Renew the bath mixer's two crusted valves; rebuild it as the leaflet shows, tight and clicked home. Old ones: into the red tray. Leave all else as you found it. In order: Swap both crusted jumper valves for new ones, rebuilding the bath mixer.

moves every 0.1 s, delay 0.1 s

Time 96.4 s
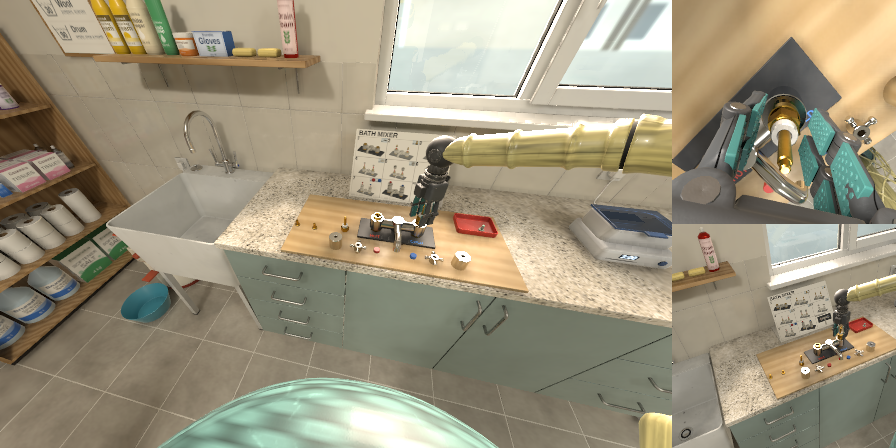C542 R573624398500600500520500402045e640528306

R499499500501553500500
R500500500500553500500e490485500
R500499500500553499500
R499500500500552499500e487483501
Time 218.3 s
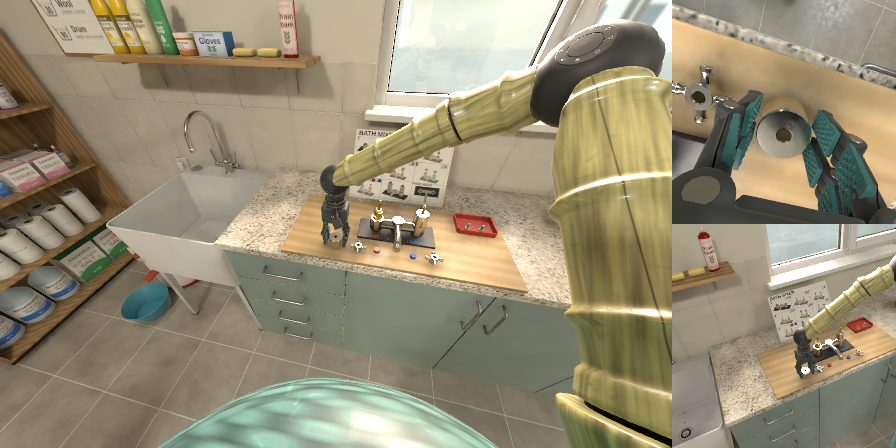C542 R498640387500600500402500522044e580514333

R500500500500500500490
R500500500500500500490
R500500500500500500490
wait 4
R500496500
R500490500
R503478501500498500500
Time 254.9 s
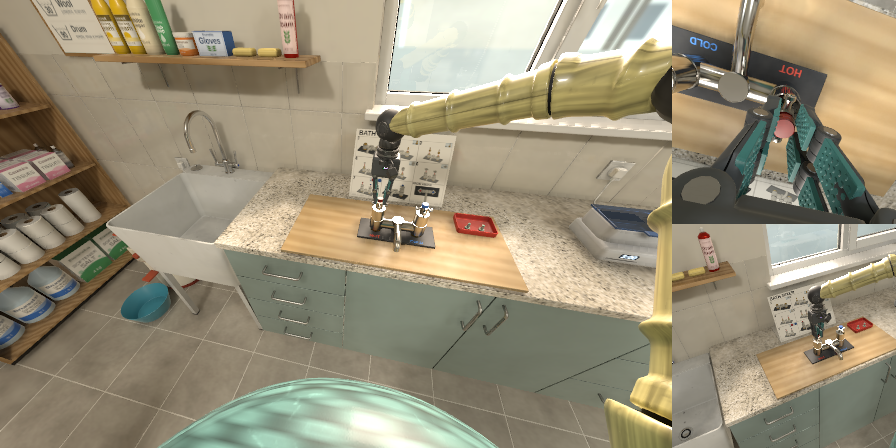C542 R536609406500600500402500522018e608510319

R500511500
R499513500
R499513500
hold
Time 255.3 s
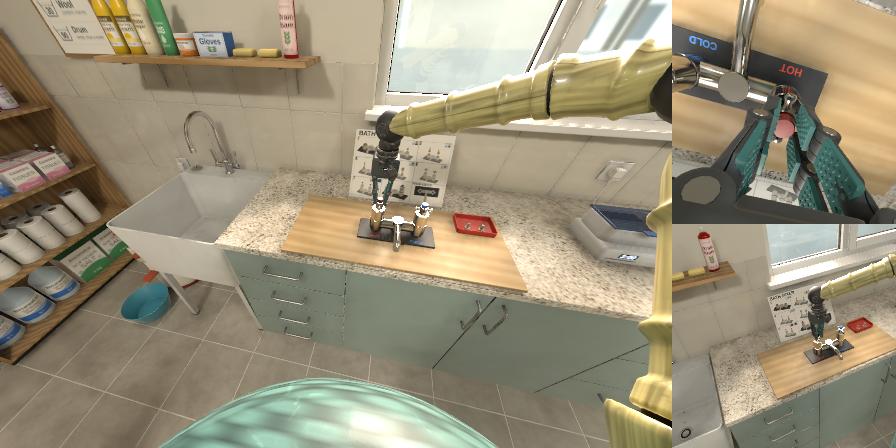C542 R536609407500600501402500522018e608510320

R500509500
R500504500
R499500500
R499497500
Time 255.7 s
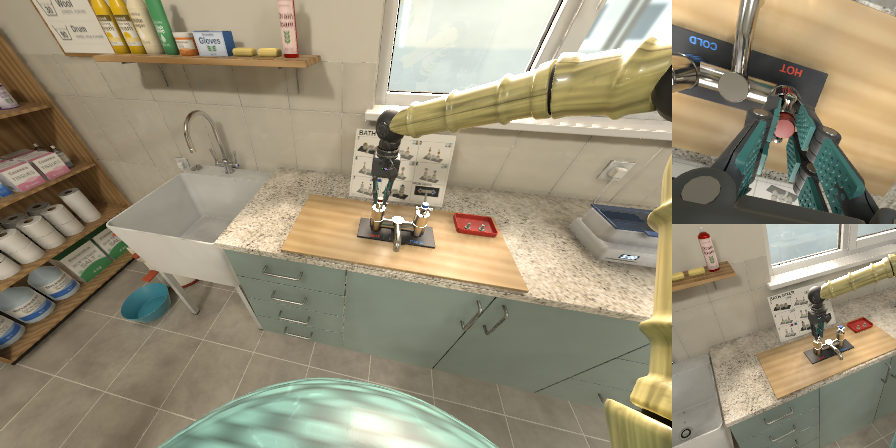C542 R536609406500600500402500522018e607509319

R499496500
hold
hold
R499496500500500500518
hold
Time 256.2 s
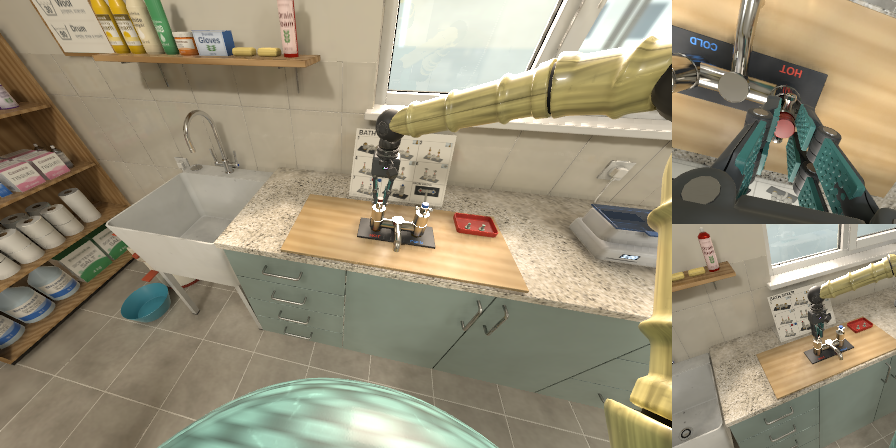C542 R536609406500600500402500522018e607509319

hold
R500501499
hold
hold
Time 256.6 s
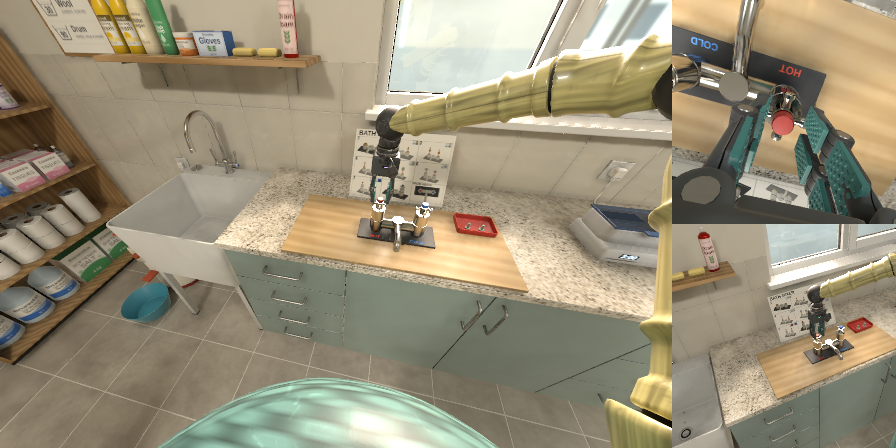C542 R536608406500600500402500522036e607509319

hold
R500494500e503500499
R499486498500500500524e503496496
R498477489e504488489
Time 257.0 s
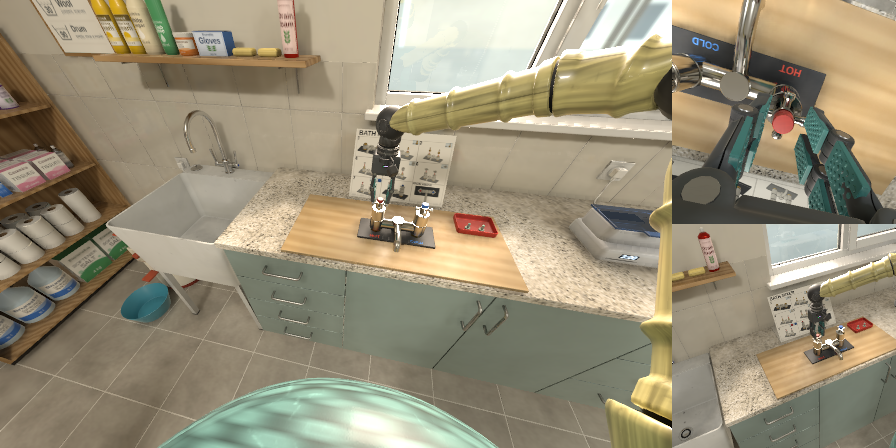C542 R536606406500600500402500522036e608509319

R495469479e506481482
R493464469e508477477
R492466462e508476474
R491470461e508478474
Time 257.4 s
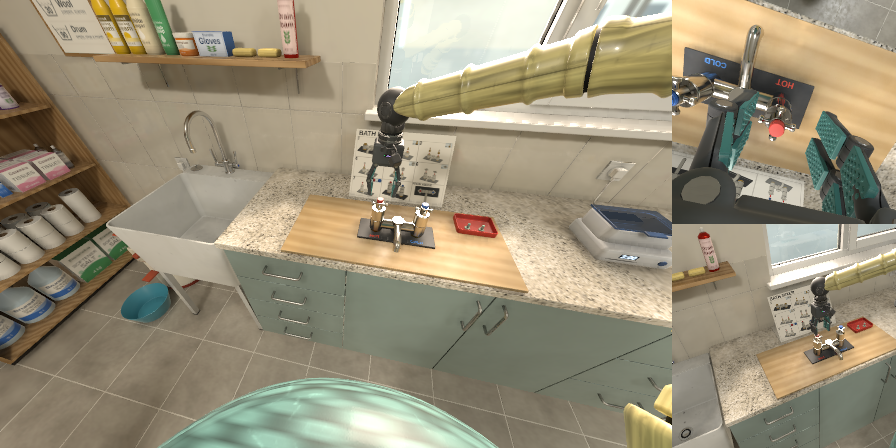C542 R533591394500600500402500522060e611499309

R491473463e508481476
R493480470e506486481
R495487479e504491487
R497494489e502496494
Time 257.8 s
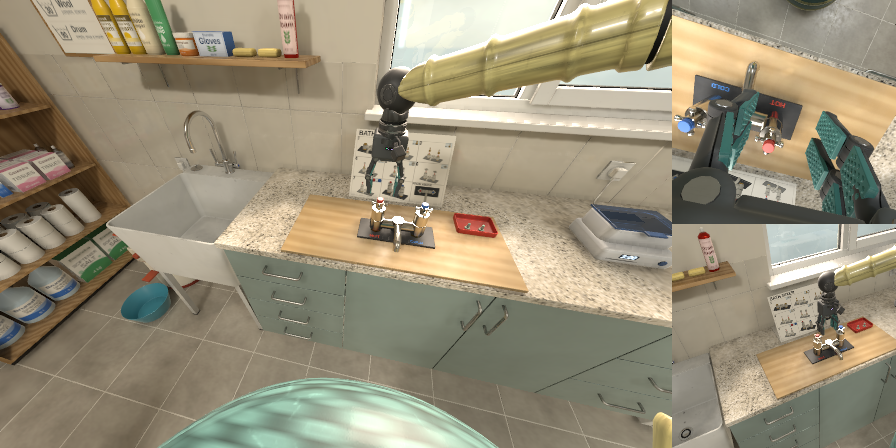C542 R531583381500600501402500522060e613493301

R499498497
hold
R500500500500500500500
R500500500
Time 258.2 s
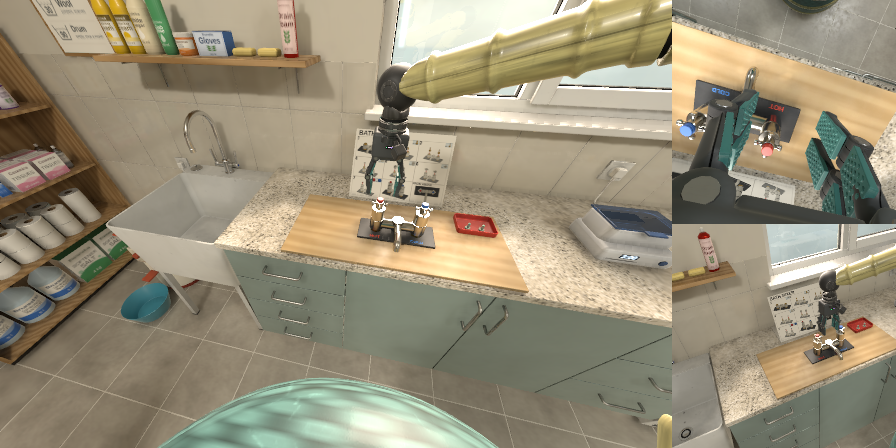C542 R530582380500600500402500522060e614492299

hold
hold
hold
hold
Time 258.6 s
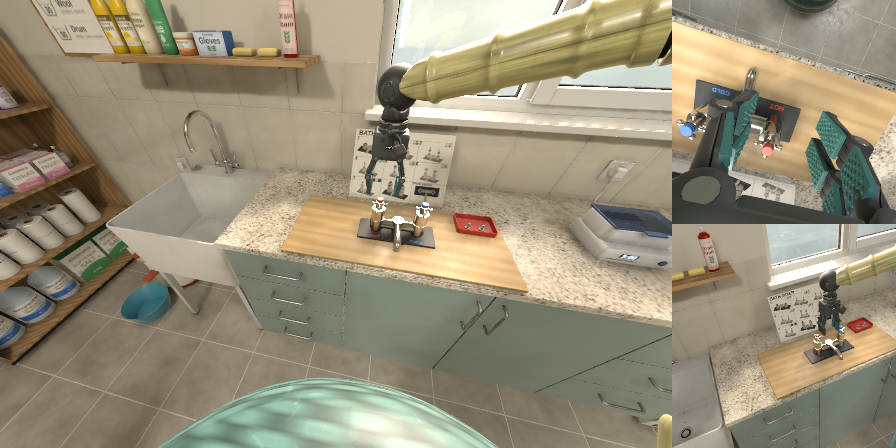C542 R530582380500600500402500522060e614492299

hold
hold
hold
hold
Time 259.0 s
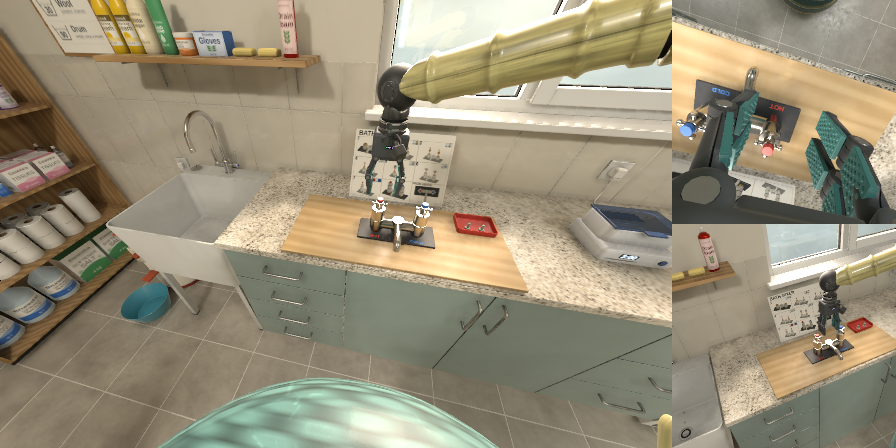C542 R530582380500600500402500522060e614492300

done
